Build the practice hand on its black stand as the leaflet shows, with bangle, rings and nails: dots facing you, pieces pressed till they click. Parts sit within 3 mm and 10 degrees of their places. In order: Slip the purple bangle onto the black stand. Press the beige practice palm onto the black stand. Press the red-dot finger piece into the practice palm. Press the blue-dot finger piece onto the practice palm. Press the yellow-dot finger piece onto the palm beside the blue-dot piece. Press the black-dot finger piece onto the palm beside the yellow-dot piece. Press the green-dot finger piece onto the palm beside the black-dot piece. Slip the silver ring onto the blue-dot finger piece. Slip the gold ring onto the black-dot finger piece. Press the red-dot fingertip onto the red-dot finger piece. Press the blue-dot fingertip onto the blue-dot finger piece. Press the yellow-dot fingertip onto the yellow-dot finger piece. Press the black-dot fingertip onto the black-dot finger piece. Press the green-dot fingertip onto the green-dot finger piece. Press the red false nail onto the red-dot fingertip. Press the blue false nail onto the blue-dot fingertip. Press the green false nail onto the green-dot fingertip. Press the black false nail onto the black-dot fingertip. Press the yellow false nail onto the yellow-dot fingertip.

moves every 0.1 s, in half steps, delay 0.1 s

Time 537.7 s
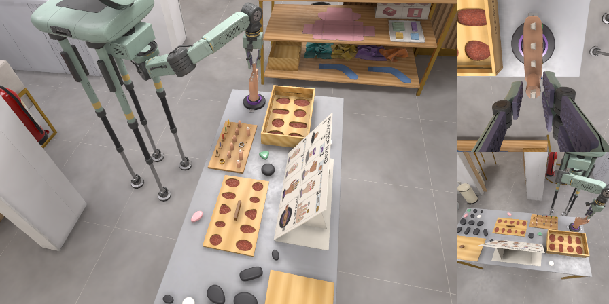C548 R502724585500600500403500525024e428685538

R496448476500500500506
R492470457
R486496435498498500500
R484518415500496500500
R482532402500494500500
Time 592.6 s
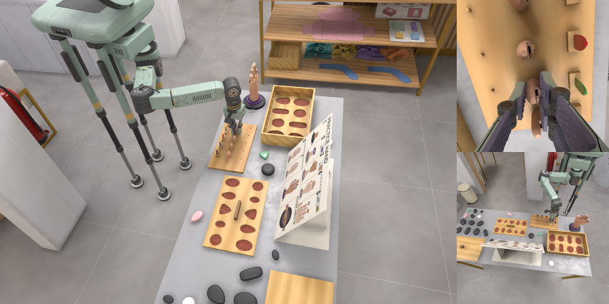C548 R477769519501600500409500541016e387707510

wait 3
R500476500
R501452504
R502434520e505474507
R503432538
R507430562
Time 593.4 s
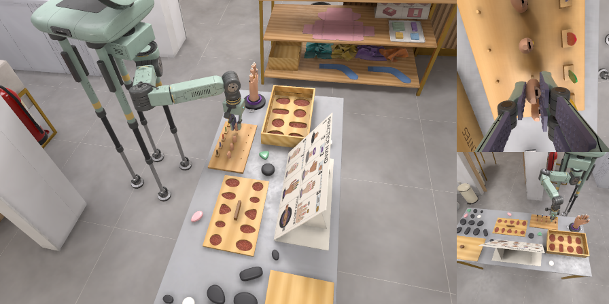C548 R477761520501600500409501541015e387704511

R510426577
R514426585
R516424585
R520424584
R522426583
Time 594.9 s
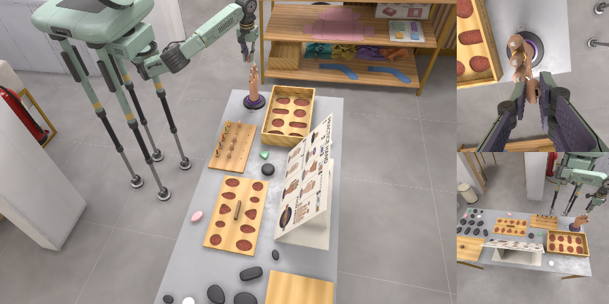C548 R498714584500600500409500541016e424680539

R525548536
R511560516
R503558504
R502548500
R500528500500498500500
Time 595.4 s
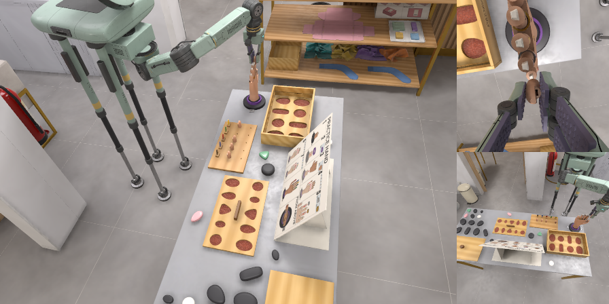C548 R504726593501600500409501541016e431684542

hold
hold
hold
R504500497500502500500
R506502497500502502500
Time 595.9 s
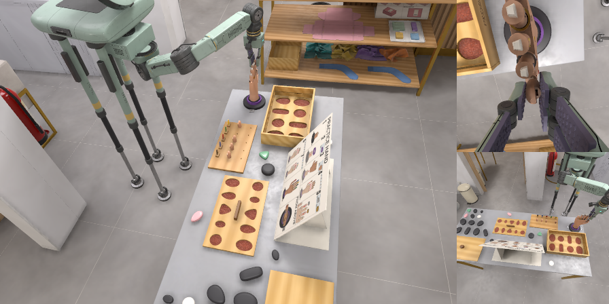C548 R504729593501600500408501540015e431685541

R504504497
R502506500
R500510500
R500514500
R500518500
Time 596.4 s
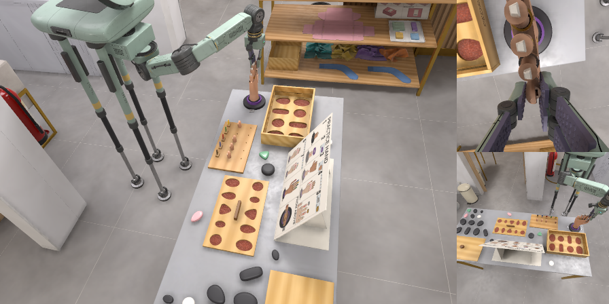C548 R504731592500600500409500541015e432686542

R500520498
R500524498
R500528498
R500524498
hold
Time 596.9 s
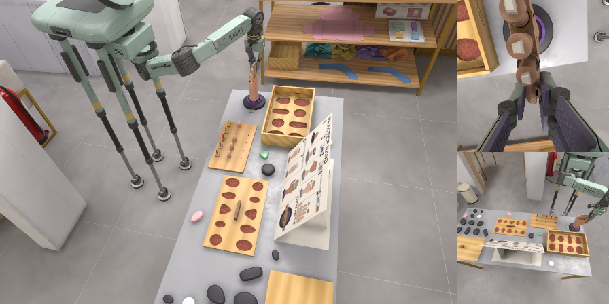C548 R504733592501600500409500541015e432687541

R502512498
R500504498
R500500498
R500496498
hold
hold
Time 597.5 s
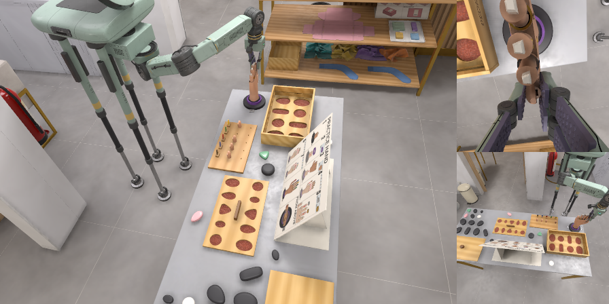C548 R504733592500600500409500541015e432687541

R500500500
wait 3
R500500500500500500510
R500500500500500500508
hold
hold
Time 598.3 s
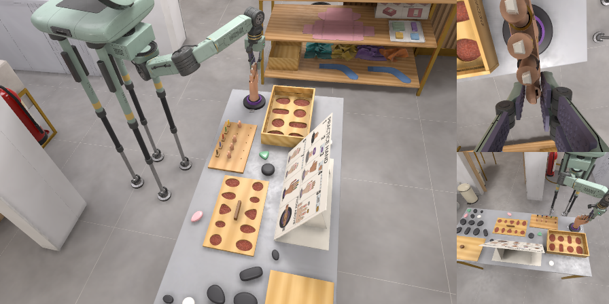C548 R504733592500600500409500541022e432687541

R500492500
R500470500
R500448498
R499436496
R495438487500500500506
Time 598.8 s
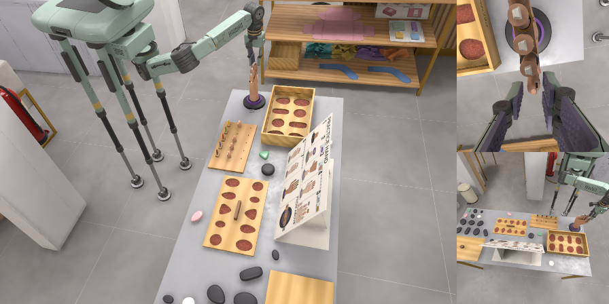C548 R504728592500600500409500541024e431685542

R488448466
R480466439
R472482416500498500500
R468498404
R467512396500498500500e445518445
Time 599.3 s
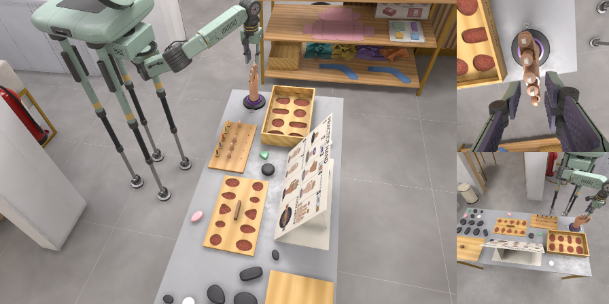C548 R500716578500600500408500540030e424680539

R467522398500496500500e447526447
R467534396
R467540398
R468542402500498500500
R468540402498496500500
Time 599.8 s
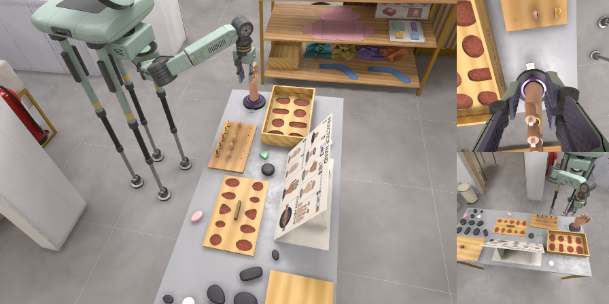C548 R491724552501600501408500538030e409686525

R468542402
R468542402500498500500
R468540402500496500500
R467540400
R468540402498498500500e463532478
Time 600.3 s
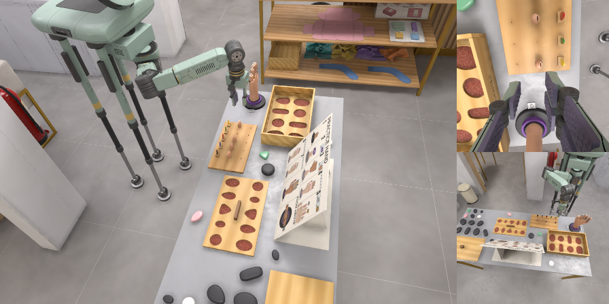C548 R482735526501600501406500535030e396694516

R468542402500498500500
R468540402500496500500
R467542398
R467542400498498500500
R470544406
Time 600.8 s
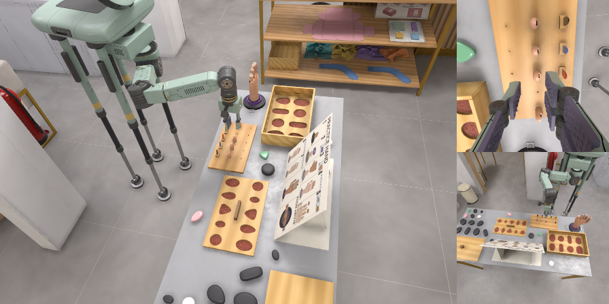C548 R475744503500600501406500533030e387702512

R473550420
R480554439
R487550464
R495538485
R499520496
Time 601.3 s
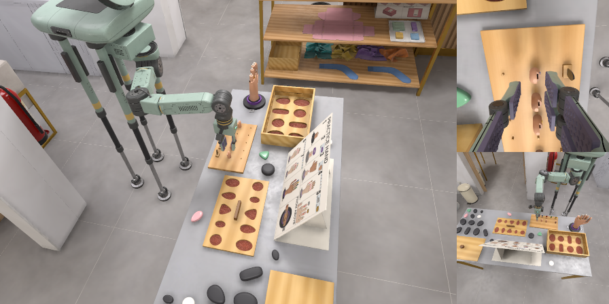C548 R469758484500600501405500532030e383709509

hold
hold
hold
hold
R498520500500498500500
R494538503
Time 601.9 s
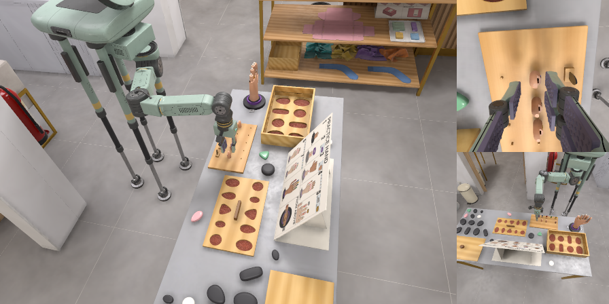C548 R469759484500600500405500532030e382710509

R496546503500498500500
R498540500
R500526500
hold
R500500500
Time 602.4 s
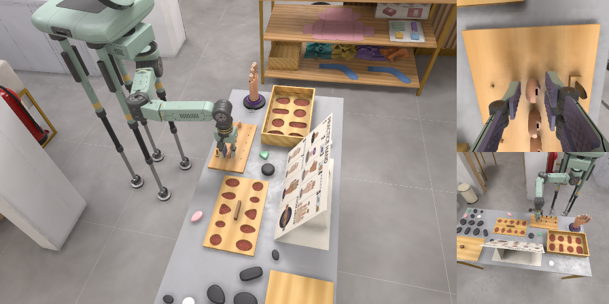C548 R468769484500600500405500531030e381714508

R498500500500500500470
hold
hold
hold
hold
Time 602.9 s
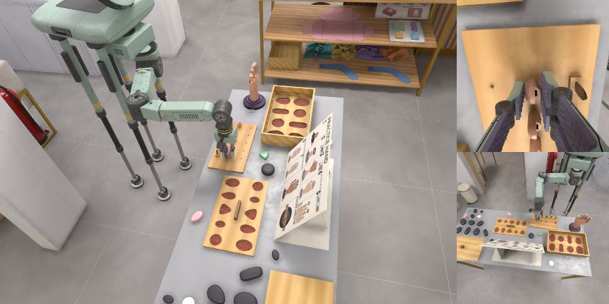C548 R468769484500600500405500531016e381714508

hold
hold
hold
hold
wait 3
R500476500
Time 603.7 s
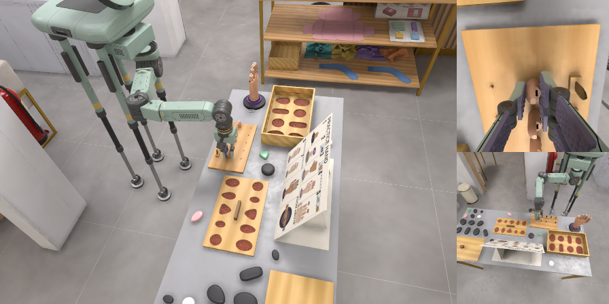C548 R468769484500600500405500531016e381714508

R503454504
R507436517
R510436535
R519438560e513476506
R527448578e518478507
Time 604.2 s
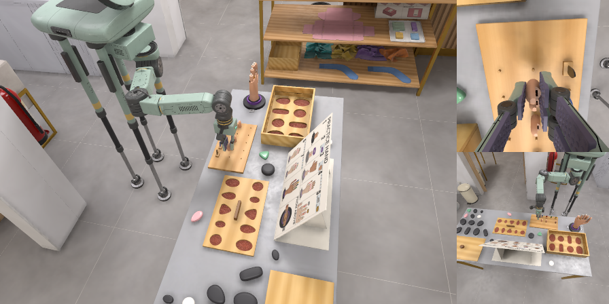C548 R469757488501600500405501531016e382708509

R531450592
R532450594
R532450596
R532452596
R532450594
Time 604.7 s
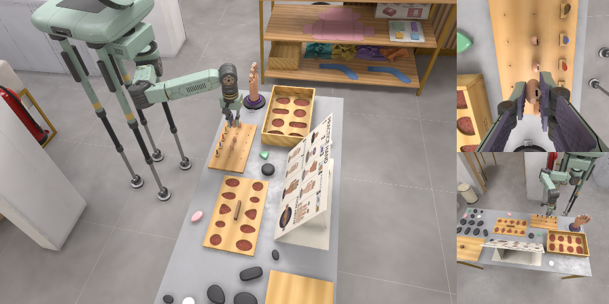C548 R477744510500600499405501531016e388701512

R532450594
R532450594
R532450594
R532450594
R532450594502498500500e551476531
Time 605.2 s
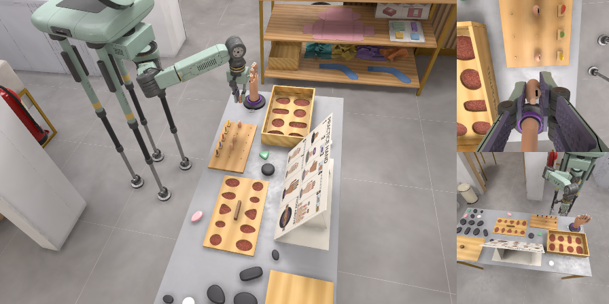C548 R485731535500600499405500531016e399692518

R532450594
R532452594
R532452596
R533454600
R535460599
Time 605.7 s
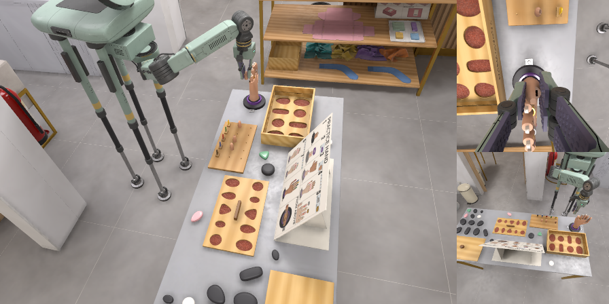C548 R493718559500600500405500530016e413684528

R532470594
R527484580
R522500565
R514518542
R508528521
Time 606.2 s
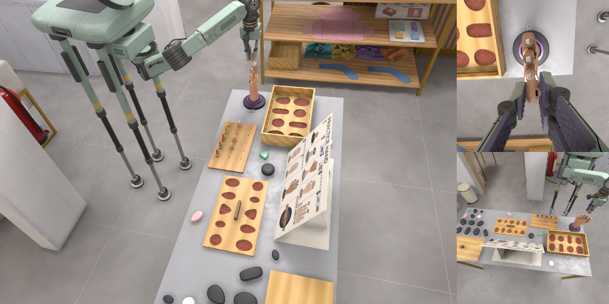C548 R501712582500600500405500530016e425679541

R503522508
hold
hold
hold
R504500501
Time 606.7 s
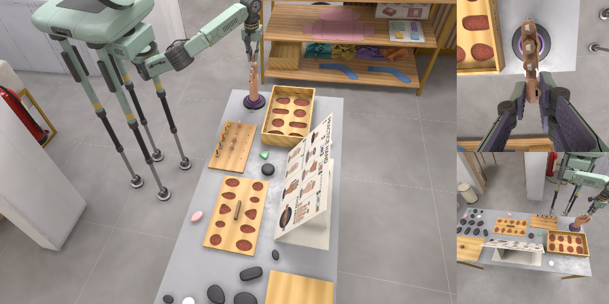C548 R502716585500600500405500530016e426680541

R506502501498500500500
R504506499
R502508500
R500510500e503512493
R500514500
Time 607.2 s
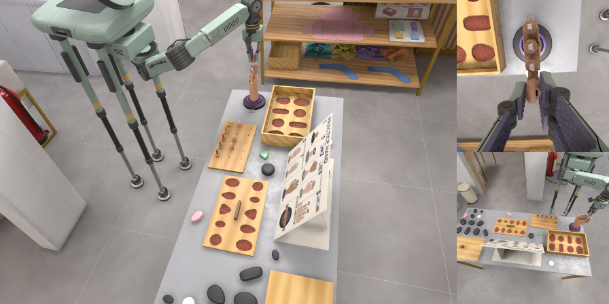C548 R502717585500600499405500530016e427681541

R500518500
R500520500
R500524500
R500528500
R500524500
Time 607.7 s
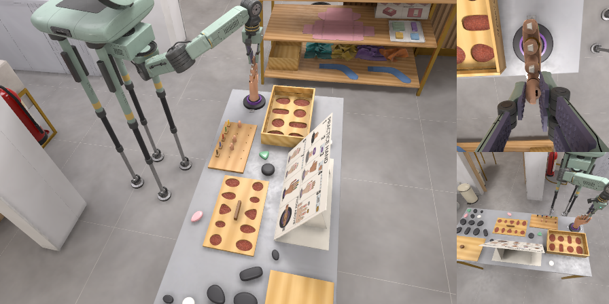C548 R502720585501600499405501530016e427682540

hold
R502512500
R500504500
R500500500
R500496500
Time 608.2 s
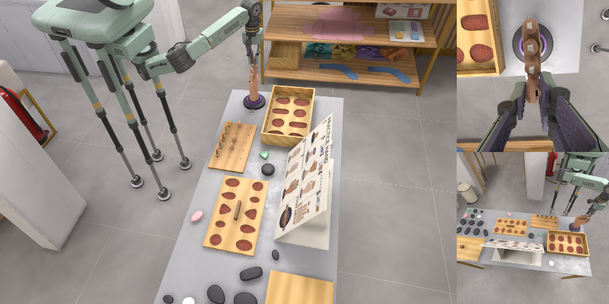C548 R502720585501600499405501530016e427683540

hold
hold
R500500500
hold
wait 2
R500500500500500500510
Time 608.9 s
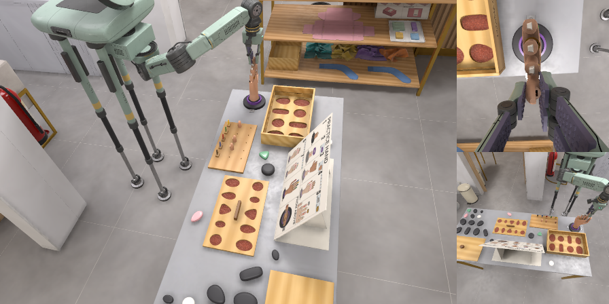C548 R502720585500600499405500530016e427683540

R500500500500500500508
hold
hold
R500492500
R500470500
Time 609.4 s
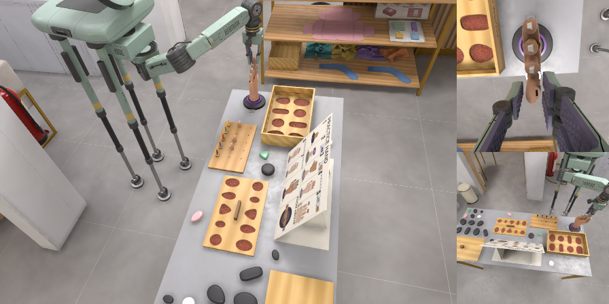C548 R502720585500600499405500530024e427683540

R500450500
R497438496
R494442487500500500506
R488458468500498500500
R485486450
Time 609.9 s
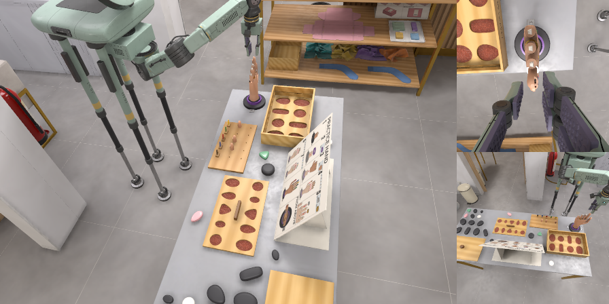C548 R502707583500600500405500530026e427678544

R478516435500496500500
R474542427500494500500
R470556416500494500500
R469560412500494502500e450540440
R469560410500494502500e451542444
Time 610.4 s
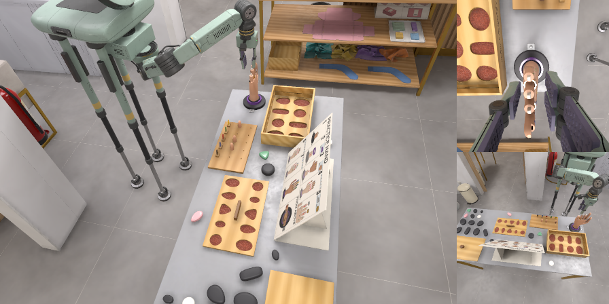C548 R495714564501600500404501526030e417681533

R469562410500492500500e450542448
R469560412500492500500e449540455
R467558412500492500500e450540458
R467558412500492500500
R467562410500492500500
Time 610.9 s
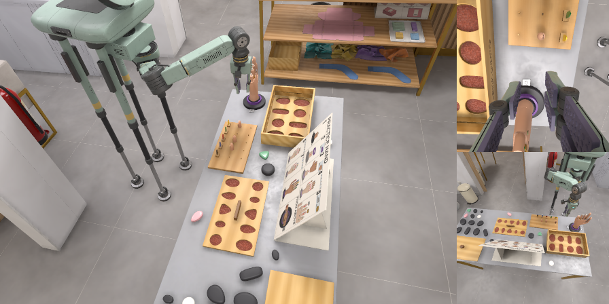C548 R487730541501600500402501519030e404692520

R469562410500494500500
R469560412498494500500
R469560412498494500500
R468562414500494500500
R474562424500496500500
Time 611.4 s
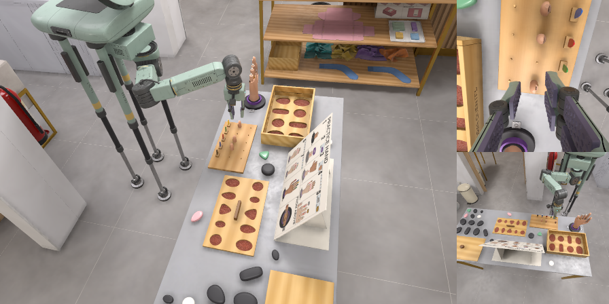C548 R479746518500600500401500513030e391702512

R479560439
R487552464
R493540485
R499522496
hold
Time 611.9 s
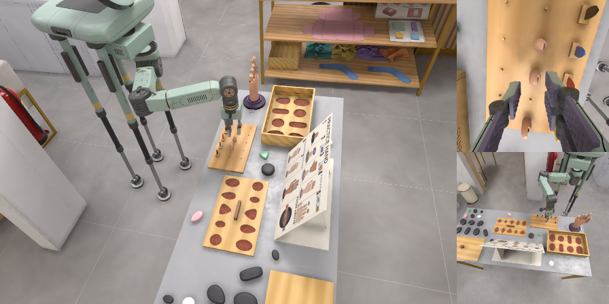C548 R475759507500600500401500512030e385710509

hold
R498518500500498500500
R494536499
R496546499
R498540500e499524496
